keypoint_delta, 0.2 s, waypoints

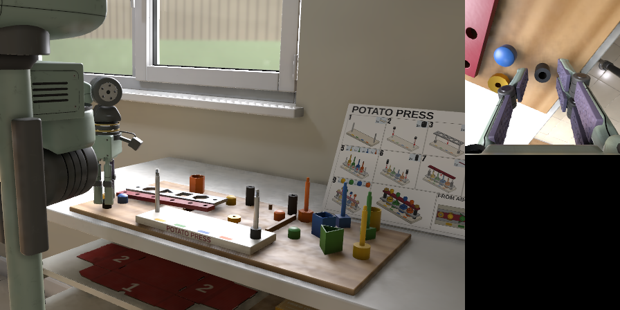R -291 337 1176, 0 100 0, -8 0 -100, 38. Base. Camera 1184, 1 19 98, 100 -3 0

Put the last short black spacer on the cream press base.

R500511500500500500500500500 B500500500
